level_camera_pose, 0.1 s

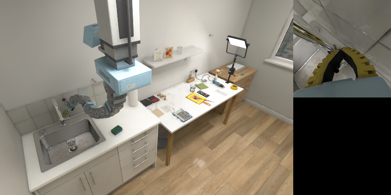R -824 1082 1259, -67 74 -2, 0 2 100, 0. Base. Camera 1361, 0 58 82, 100 0 0
R294771565433574498500502600000 B500500500

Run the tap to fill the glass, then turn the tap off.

R294770566432574499500501600000
